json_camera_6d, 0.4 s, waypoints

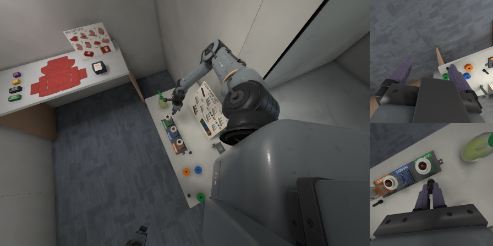R -88 -98 1011, -24 43 87, -19 -90 40, 13. L -193 549 586, 0 41 91, 18 -90 40, 94. Base. Head -80 66. Camera 1072, 0 -41 -91
{"right": {"position": [-0.088, -0.098, 1.011], "rotation": [-0.952, 0.065, -0.300, -0.187, -0.898, 0.398], "gripper": 0.013}, "left": {"position": [-0.193, 0.549, 0.586], "rotation": [-0.984, -0.161, 0.071, 0.176, -0.900, 0.399], "gripper": 0.094}, "base": [0.000, 0.000, 0.000], "head": [-1.394, 1.153]}

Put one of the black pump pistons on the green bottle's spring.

{"right": {"position": [-0.112, -0.109, 0.998], "rotation": [-0.937, 0.040, -0.348, -0.187, -0.898, 0.399], "gripper": 0.010}, "left": {"position": [-0.193, 0.549, 0.586], "rotation": [-0.984, -0.161, 0.071, 0.176, -0.900, 0.400], "gripper": 0.094}, "base": [0.000, 0.000, 0.000], "head": [-1.392, 1.153]}
